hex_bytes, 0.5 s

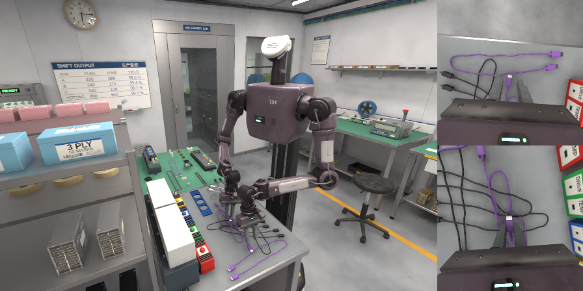R 41 736 878, -8 97 -23, -96 -14 -23, 16. L 130 719 705, 10 97 -22, -91 0 -42, 30. Base. Camera 790, -1 36 93, 100 2 0

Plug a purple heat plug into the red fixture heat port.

800800800800800800EBF6B97D5A107BA73895ABB3800800800
